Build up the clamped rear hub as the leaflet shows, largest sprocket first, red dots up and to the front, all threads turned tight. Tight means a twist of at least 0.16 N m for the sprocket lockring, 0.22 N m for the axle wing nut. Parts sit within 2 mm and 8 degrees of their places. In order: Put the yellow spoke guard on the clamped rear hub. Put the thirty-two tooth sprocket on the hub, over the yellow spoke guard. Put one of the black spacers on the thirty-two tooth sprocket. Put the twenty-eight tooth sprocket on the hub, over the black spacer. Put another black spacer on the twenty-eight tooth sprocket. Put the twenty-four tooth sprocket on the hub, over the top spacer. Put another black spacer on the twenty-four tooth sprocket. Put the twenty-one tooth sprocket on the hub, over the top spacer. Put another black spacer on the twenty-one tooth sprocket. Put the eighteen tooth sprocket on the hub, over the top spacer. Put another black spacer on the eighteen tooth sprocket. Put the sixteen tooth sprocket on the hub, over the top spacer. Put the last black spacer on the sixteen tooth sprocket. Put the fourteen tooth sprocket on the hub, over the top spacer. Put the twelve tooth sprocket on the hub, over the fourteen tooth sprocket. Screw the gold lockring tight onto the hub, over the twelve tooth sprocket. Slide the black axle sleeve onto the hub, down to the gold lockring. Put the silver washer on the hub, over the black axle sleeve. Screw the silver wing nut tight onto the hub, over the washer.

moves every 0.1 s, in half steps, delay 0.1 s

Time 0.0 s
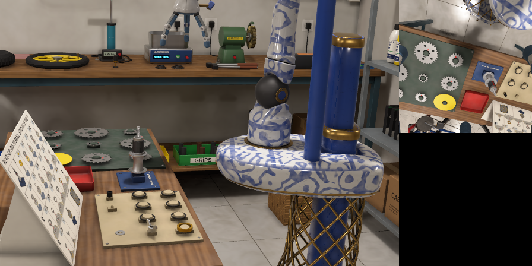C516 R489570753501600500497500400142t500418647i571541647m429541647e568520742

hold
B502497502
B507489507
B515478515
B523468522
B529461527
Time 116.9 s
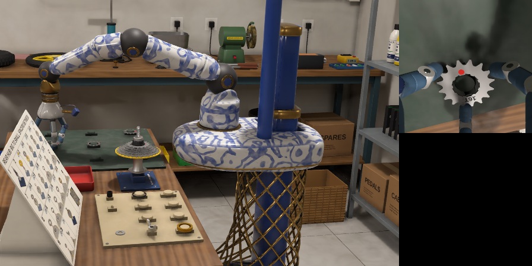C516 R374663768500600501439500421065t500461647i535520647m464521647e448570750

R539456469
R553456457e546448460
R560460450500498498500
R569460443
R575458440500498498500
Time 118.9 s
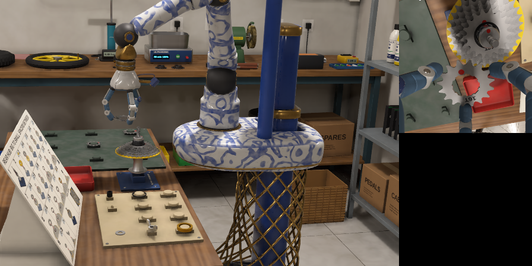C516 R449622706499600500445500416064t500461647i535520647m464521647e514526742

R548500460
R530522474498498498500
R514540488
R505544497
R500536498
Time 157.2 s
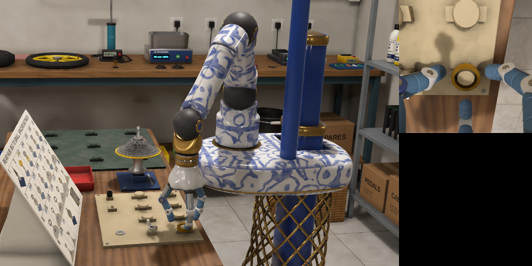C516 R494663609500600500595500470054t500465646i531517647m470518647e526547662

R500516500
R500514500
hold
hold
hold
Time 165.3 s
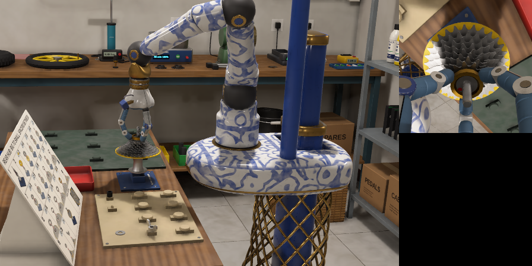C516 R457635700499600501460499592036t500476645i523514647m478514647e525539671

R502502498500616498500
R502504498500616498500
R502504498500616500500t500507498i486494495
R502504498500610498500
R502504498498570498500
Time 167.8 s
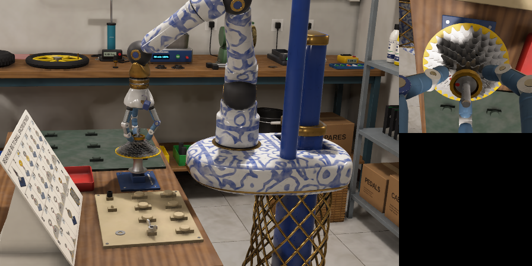C516 R457635700500600500400500499047t500469646i528516647m473516647e523526692

R500500500500388500500e490482555
R500500502500388502500
R500500500500386502500
R500498500500386500500
R500500500502386500500e495496521
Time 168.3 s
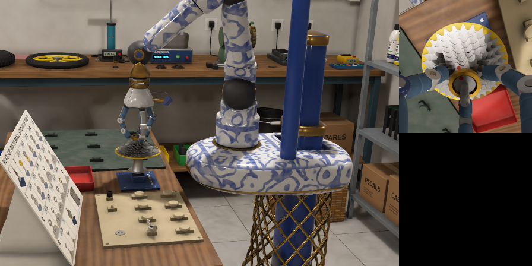C516 R456635700500600500450500413047t500469646i528516647m473516647e521522706

R500500500500388500500
R500500500500386500500
R500500500500384500500
R500500500500386502500
R500500500500386502500
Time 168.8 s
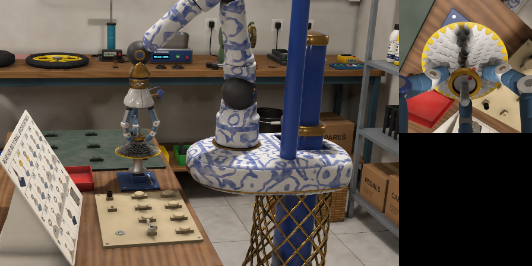C516 R457635700500600500549500413047t500469646i528516647m473516647e519522710

R500500500502386500500t500503500i496498499m503498500
R500500500502386500500t500505500i494497499m504497500
R500500500500392500500m504497500
R502500502500432500500t500505500i496498500m504498500
R500500500500474500500t500502499i498498499m503499499
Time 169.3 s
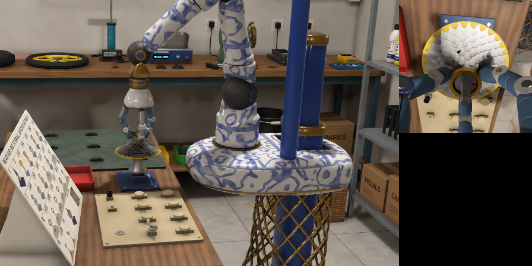C516 R457635700500600500599500483039t500472647i523514646m476513647e519521712

Rt500505498i494496497m507497497
Rt500507497i492494496m509495496
R500500500500508500500e503500494
R500498500500546500500e505500493
R500498500500588500500i492494497
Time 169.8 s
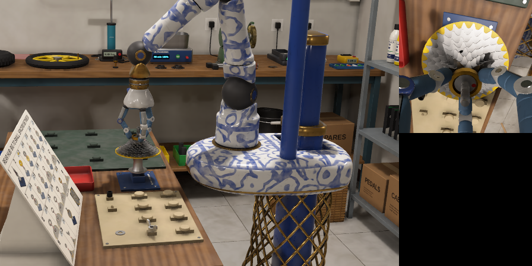C516 R457635700500600500597500475036t500473646i523513646m479513646e519522712

R500498500500612500500t500507498i491494497
R500498500500614500500t500508497i490494496m508494496
R500498500500616500500e504500486
R500498500498616500500
R502498500498616500500
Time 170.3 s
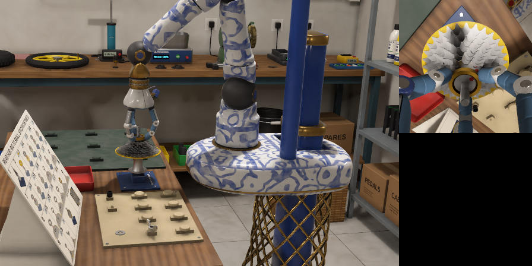C516 R456635700500600500529500404036t500473646i523513646m478512646e520522709

R502498500500614500500e505504481
R502498500500612498500
R500498500500616500500
R502498500500616500500e508506471
R502498500500614500500
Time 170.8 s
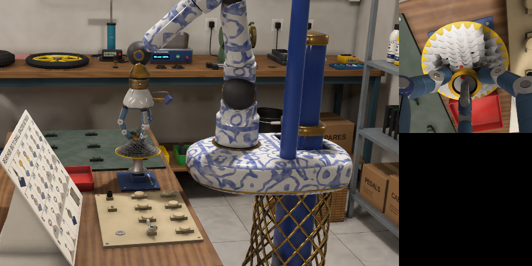C516 R456635700500600500432500427036t500473646i522513646m478512646e521523703

R502498500498614498500e509512455
R502498500498614500500
R502500498500616500500
R502500498500614498500e510528433
R500498498500614498500
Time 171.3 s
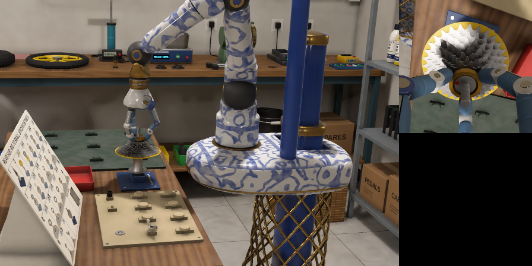C516 R456635700500600500403500522036t500474646i522514646m478513646e523528689

R500498498500614500500
R502500498500614500500i492492496m509493496e505542428
R502500498500614500500
R500500498500612500500
R500500498500614498500
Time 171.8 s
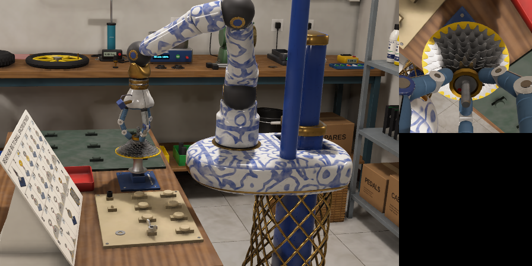C516 R456635700499600500470500596036t500474646i523513646m478513646e525539671

R500500500500614498500e493558440
R500500500500616500500
R500500498500616500500
R500500500500608498500
R500500500500568498500i490493496m507492497
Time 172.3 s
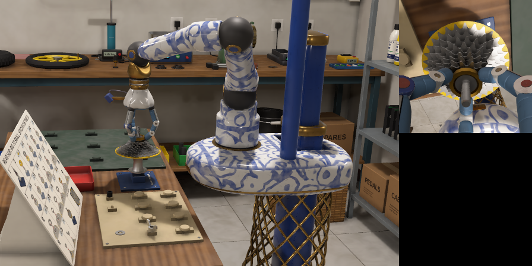C516 R456635700500600500559500581036t500474646i523513646m479513646e524550660

R500500500500526500500
hold
hold
Rt500505498i492495497m505495498
R500500500500490500500t500502499i497498499m502498499e498500500
R500500500500452500500t500499500i501500500m499500500e502482512
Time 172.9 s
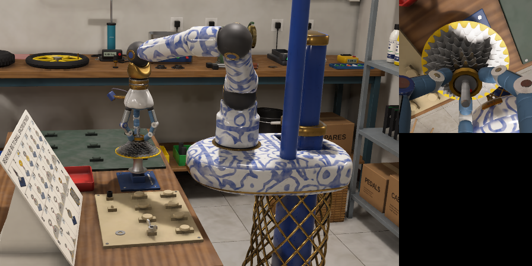C516 R456635700500600500574500567036t500473646i523513646m478513646e523554657

R500500500500412500500t500499500i501500500m499501500
R500498500498390500500t500498500i502500500m499501500
R500498500498386500500t500498500i502501500m499502500
R500500500500386502500e506450552
R500500500500386502500m499501500
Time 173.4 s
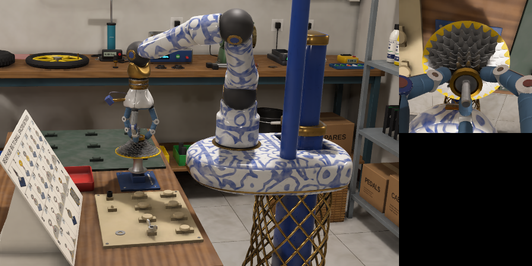C516 R456635700500600500509500600041t500471646i525514646m476514646e524544665

R500498500500386502500t500499500m498501500
R500498500500386500500m498501500
R500498500500386500500t500499500i501501500m498501500
R498498500500388500500e494464564
R500498500500388502500m499500500
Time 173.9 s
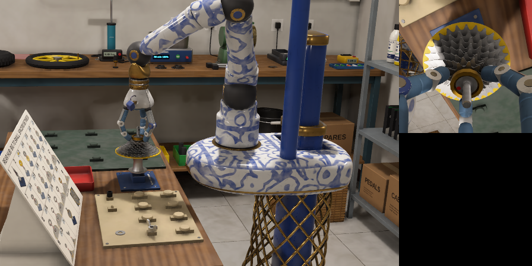C516 R456635700500600500413500549045t500470646i527515646m474516646e524529685

R500500500500388502500t500499500
R500500500500386500500
R500498500500386500500e490482551
R500498500500388500500
R502500500500388500500
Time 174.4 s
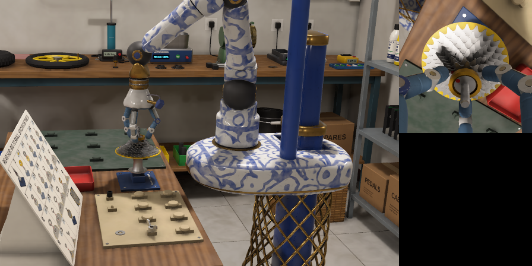C516 R456635700500600500414500449047t500469646i527516646m473515646e521523701

R500500500500388500500
R500500500500386502500
R500500500500386502500
R500500500502386500500
R500500500502386500500e497500508
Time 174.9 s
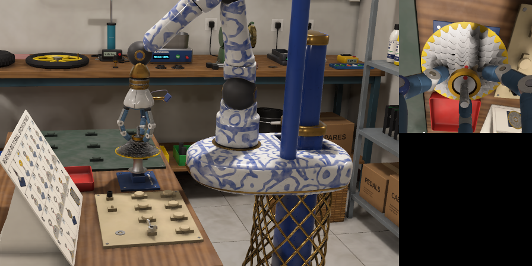C516 R457635700500600500500500400047t500469646i527516646m473515646e519522709

R500500500500386500500
R500500500500386500500
R500498500500388502500t500501500i498499500m502499500
R500500500500386502500t500504500i496498500m504498500
R500500500500392500500
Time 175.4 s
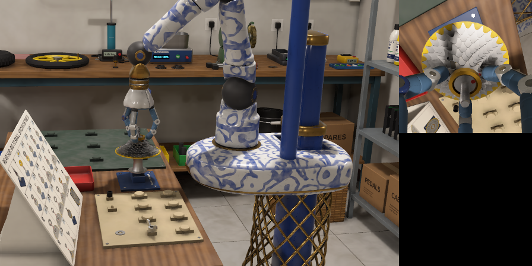C516 R457635700500600500586500449045t500469646i526515646m474515646e519521712

R500500500502432500500i496498500m504498500
R500500500500474500500t500504500i499499500m503498500
Ri501500500
R500500500500500500500t500501500i497498499m503499499
Rt500504498i492495497m507496497
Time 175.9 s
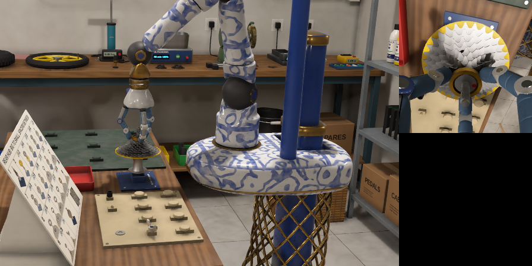C516 R457635700500600500599500488039t500473646i524515647m477513647e519521712

Ri491494497m508496497
R500500500500508500500t500506498i491495497m508496497
R500498500500546500500m508496497
R500498500500588500500e504502488
R500498500500610500500i491496497m508495497
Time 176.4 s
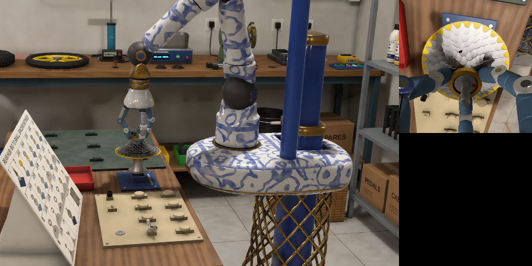C516 R457635700500600500594500467037t500473646i523513646m478513646e519521712

R500498500500614500500t500507498i490495496m509494496
R500498502498616500500t500508497i489495496m510494496
R500498500498616500500i488495496m511493496e502502486
R502498500500614498500t500508497
R502498500500614498500m511493495
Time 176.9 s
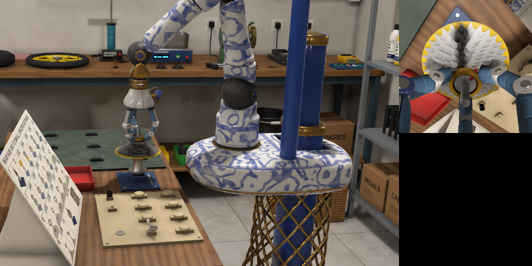C516 R456635700500600500519500402036t500473646i522513646m478512647e520522708

R500498500500614500500e505504481
R500498500500616500500
R502498500500614500500e508506471
R502498500498614500500
R502498500498614500500e508512457
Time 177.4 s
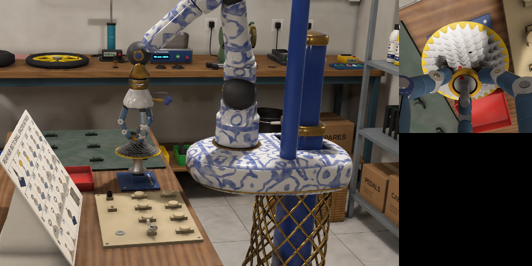C516 R456635700500600500425500434036t500473646i522513647m477512647e521523702

R502498500500614498500
R500498498500614498500
R500500498500614500500
R502500498500614500500e512530433
R502498498500614500500
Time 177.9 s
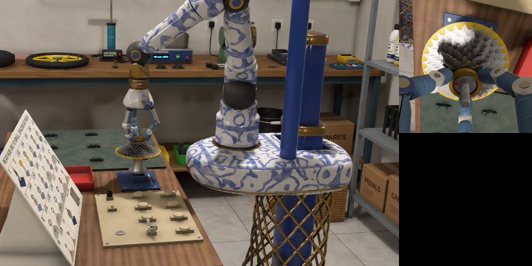C516 R456635700500600500405500533036t500474646i522514647m477513647e524529686

R500500500500614500500
R500500500500614500500e502546430
R500500500500612498500
R500500500500614498500
R502500500500614500500e497556441
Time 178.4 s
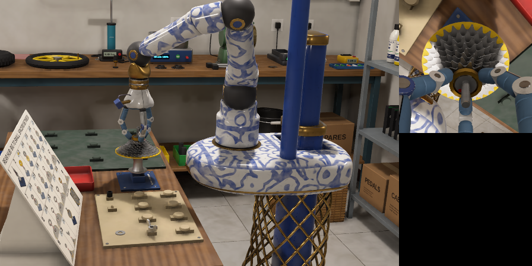C516 R456635700500600500480500598036t500474646i522513647m478513647e524541669

R502500500500614500500
R500500500500614498500
R500500500500608498500
R500500500500568500500
R500500500500528500500
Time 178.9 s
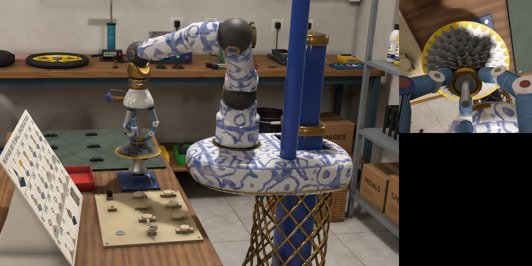C516 R456635700500600500571500570036t500474646i523513647m478513646e523554657

hold
Rt500506498i488497495
Rt500505499i491497497m508494497
Rt500502499i497499499m503498499
R500500500500490500500t500499500i501500500m500501500
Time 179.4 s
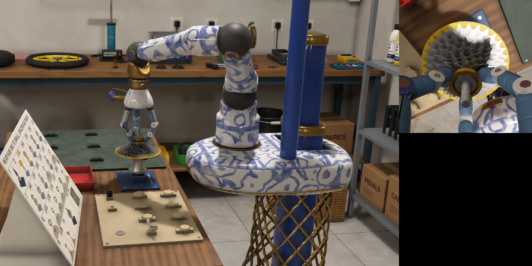C516 R456635700500600500574500567036t500474646i523513647m478513646e523554657

R500500500500452500500i501500500m499501500e504482513
R500500500498412500500t500498500i502500500m498501500
R500500500498390500500t500498500i502500500m498501500
R500498500500386502500t500498500i503501500m498501500
R500498500500384502500i502501500e508448552
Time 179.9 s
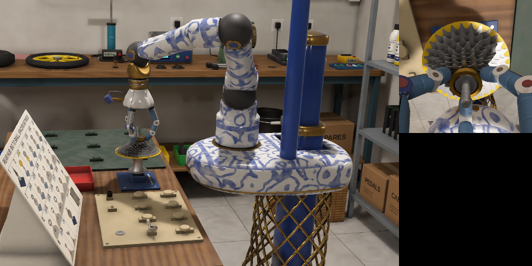C516 R456635700500600500520500598042t500471646i525514647m475514647e524543666

R500498500500386502500i502501500m498501500
R500500500500386500500t500499500
R500500500500386500500
R500498500500386502500t500499501
R500498500500386502500m499500500e498464566
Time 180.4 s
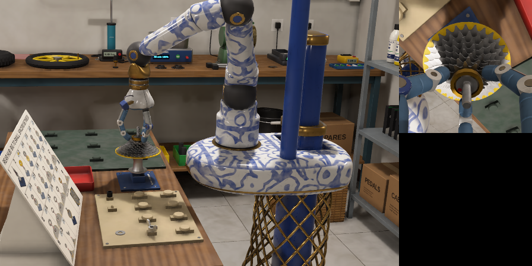C516 R456635700500600500425500566046t500470646i528515647m473515647e524531683

R500498500500386500500
R500500500500386500500t500499500
R500498500500386500500
R500498500500386502500e490482553
R498498500500388502500
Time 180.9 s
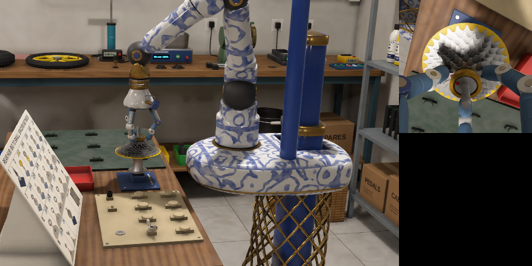C516 R457635700500600500402500478047t500469647i528515647m473515647e522525697

R500500500500388500500
R500500500502388500500
R500500500502386500500
R500500500500386500500
R500500502500384500500e498498514
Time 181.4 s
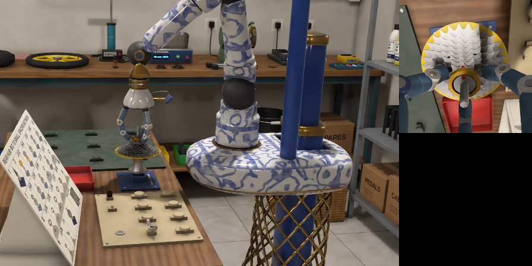C516 R457635700500600500479500402047t500468647i528515647m473515647e520522708

R500500500500386500500
R502500500500386500500
R500500500500384502500
R500500500500386502500t500503500i497499500m503499500
R500500500500388500500t500506500i495498500m505498500
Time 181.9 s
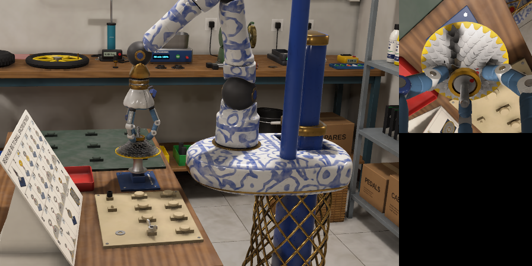C516 R456635700500600500574500433047t500468647i528515647m473515647e519521711

R500500500502392500500m505497500
R500500500500432500500t500503500m502499500
R502498500500474500500t500503498i496497498m504498498
Rt500506497i492494496m508496496
R500500500t500509496i489493495m510494495
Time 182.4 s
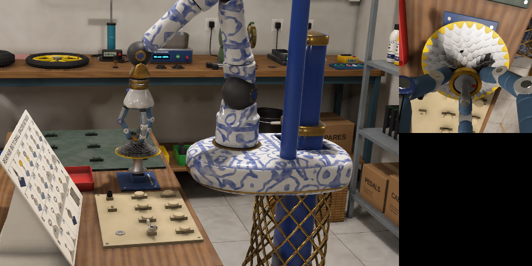C516 R457635700500600500599500488038t500473647i523514647m477513646e519521713

R500500500500508500500i490493496m509495496
R500498500500546500500t500505498i494495497m505497498
R500498500500588500500i494495498e504500488
R500498500500612500500t500506498
R500498500500616500500t500507498i492495497m506495498
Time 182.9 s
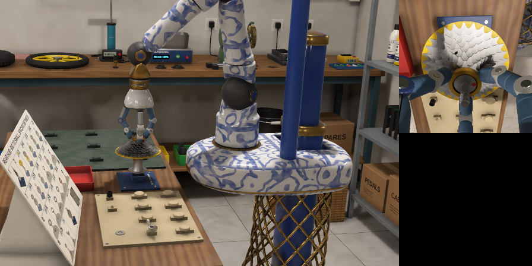C516 R457636700500600500585500448037t500473646i523513646m478513646e519522711

R500498500498614500500t500508497i491495496m507495497
R500498500498614500500t500509497i490495496m508494497e506502487
R500498500500614500500
R502498500500614498500
R502498500500614498500i491494496
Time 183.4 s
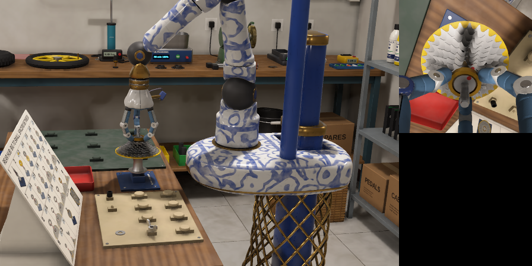C516 R456636700500600500499500400036t500473646i522513646m478512646e520522707

R502498500500616500500e508504477
R502498500500614500500
R502498500500616500500
R502498500500614498500e508510459
R502498498498614500500
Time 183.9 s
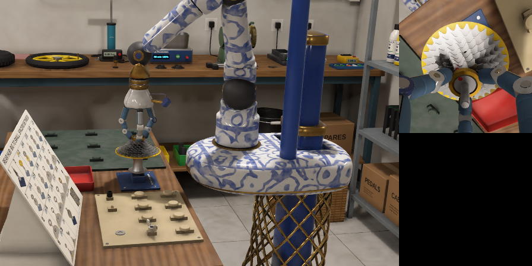C516 R456635700500600500412500452036t500474646i522514646m478513646e522524699

R500498498500614500500e511520443
R502498498500614500500
R500498498500612498500e510530431
R502498498498614500500
R500498498500614500500t500507498i492492496m509492496
